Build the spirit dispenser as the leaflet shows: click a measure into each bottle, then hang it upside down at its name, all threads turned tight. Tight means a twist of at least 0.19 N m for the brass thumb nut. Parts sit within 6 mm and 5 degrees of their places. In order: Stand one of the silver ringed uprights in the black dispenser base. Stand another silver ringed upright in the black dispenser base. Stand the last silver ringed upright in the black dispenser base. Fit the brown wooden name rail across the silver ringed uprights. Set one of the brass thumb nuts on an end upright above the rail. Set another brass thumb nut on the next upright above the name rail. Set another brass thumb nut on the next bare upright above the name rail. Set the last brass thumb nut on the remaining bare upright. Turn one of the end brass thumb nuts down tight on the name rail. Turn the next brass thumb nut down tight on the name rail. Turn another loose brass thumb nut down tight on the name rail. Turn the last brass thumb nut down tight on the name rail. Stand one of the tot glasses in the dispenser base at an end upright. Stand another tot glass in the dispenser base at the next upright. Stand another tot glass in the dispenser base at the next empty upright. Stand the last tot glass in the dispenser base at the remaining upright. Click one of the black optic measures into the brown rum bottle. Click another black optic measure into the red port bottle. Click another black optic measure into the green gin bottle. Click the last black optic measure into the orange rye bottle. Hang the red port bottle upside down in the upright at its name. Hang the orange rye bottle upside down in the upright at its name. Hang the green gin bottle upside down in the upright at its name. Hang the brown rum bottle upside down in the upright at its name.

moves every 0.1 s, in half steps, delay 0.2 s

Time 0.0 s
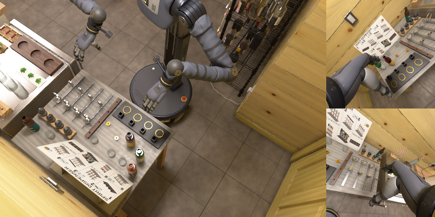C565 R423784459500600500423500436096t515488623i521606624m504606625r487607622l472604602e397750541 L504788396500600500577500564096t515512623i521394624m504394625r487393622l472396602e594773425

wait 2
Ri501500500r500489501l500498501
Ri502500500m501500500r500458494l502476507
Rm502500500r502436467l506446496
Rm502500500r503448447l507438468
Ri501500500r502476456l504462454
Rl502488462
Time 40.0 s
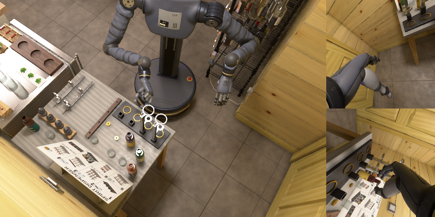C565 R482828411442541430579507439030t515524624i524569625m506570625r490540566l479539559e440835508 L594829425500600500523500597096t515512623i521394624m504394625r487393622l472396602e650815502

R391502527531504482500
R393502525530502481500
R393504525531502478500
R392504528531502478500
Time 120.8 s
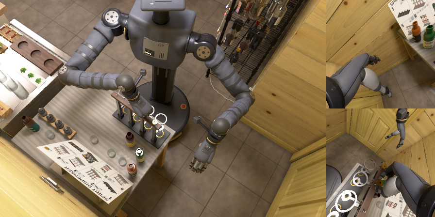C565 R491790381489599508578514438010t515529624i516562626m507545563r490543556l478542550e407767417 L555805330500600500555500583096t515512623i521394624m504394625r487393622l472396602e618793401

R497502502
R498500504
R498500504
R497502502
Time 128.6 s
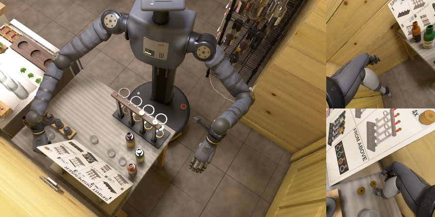C565 R367853354500600500510500400023t515521624i515574626m506543574r490540566l478539559e389785450 L555805330500600500555500583096t515512623i521394624m504394625r487393622l472396602e618793401

R500528500
R500516500
R500508500
R500502500
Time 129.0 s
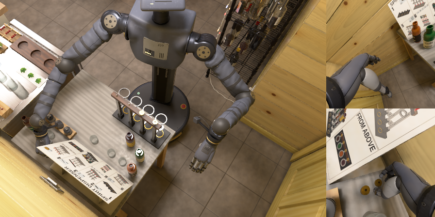C565 R367861353500600500510500400023t515521624i515574626m506543574r490540566l478539559e392789447 L555805330500600500555500583096t515512623i521394624m504394625r487393622l472396602e618793401

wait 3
Rt499505500i500493500
hold
Rt500505500i500493500
Rt500504500i500493500
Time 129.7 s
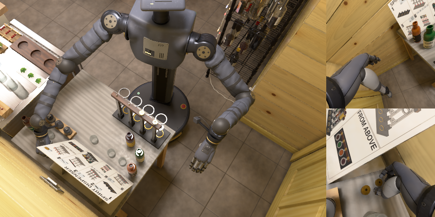C565 R367861353500600500510500400019t515523624i515571626m506543574r490540566l478539559e393790446 L555805330500600500555500583096t515512623i521394624m504394625r487393622l472396602e618793401

Rt500504500i500493500
Rt500504500i501492499
Rt500504499
Rt501513496i502487495m500500498r500501498l501500498
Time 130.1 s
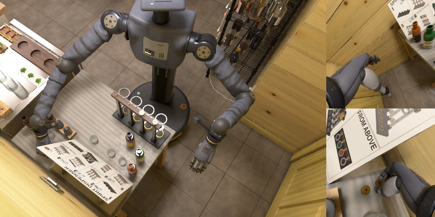C565 R367861353500600500510500400012t515527625i515564626m506543574r490540566l478539559e393790446 L555805330500600500555500583096t515512623i521394624m504394625r487393622l472396602e618793401

Rt502521493i503480492m500500497r500500497
Rt502523493i503479492m500500497l501500497
Ri504479492m500500497r500500497
Rt502519494i503482494m500500497r500500497l501500498
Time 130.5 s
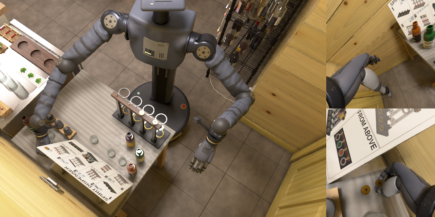C565 R367861353500600500510500400010t515528624i515561625m506544572r490540564l479540558e393790446 L555805330500600500555500583096t515512623i521394624m504394625r487393622l472396602e618793401

Rt502512497i502488497m500500497r500500497l500500498
Rt502510497i501490497m500500497r500500497l500500498
Rt501510498m500500497l500500498
Rm500500497r500501497l500501498
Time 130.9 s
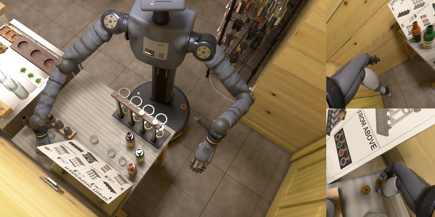C565 R367861353500600500510500400010t515528624i516562626m506544569r490540560l479540555e393790446 L555805330500600500555500583096t515512623i521394624m504394625r487393622l472396602e618793401

Rm500500497l500501498
hold
Rt501511497i501490497m500501498r499501499l500501498
hold
hold
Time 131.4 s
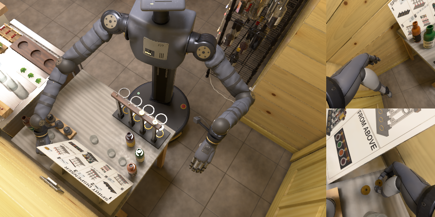C565 R367861353500600500510500400011t515527625i516562626m506544565r491541557l479541552e393790446 L555805330500600500555500583096t515512623i521394624m504394625r487393622l472396602e618793401

Rm500500499r500502499
hold
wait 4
R500490500
R499478503
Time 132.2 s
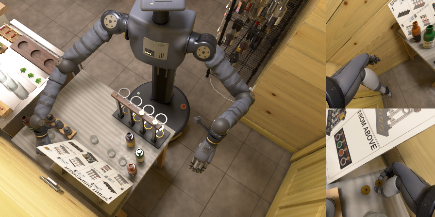C565 R367861353500600500510500400011t515527624i515562626m506545563r490543556l478541551e393790446 L555805330500600500555500583096t515512623i521394624m504394625r487393622l472396602e618793401

R497458514501492502500
R497442528503482505500
R501430547505474508500
R508424561506470510500
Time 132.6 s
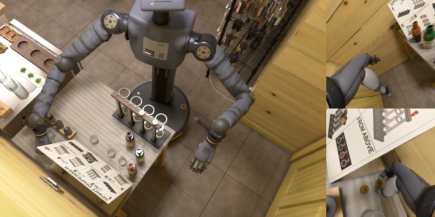C565 R367857355499600500512500401011t515527624i515562626m506545563r490543556l478541551e390788449 L555805330500600500555500583096t515512623i521394624m504394625r487393622l472396602e618793401

R522424564509468511500t502513496i502488496e461452565
R539426561509468511500t502516496i502486496
R554428551509470511500t502517495i503484495
R567432542511472510500t502519494i503482493
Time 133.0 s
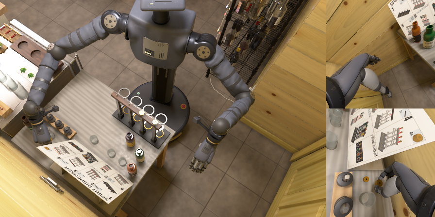C565 R369840367490599504533507406011t515528624i515562626m506545563r490543556l478541551e382779462 L555805330500600500555500583096t515512623i521394624m504394625r487393622l472396602e618793401

R577434532510476508500t502520494i504479492
R583436526509478506500t502521493i503478491
R588442520508480505500i503479492
R590444514507482503500
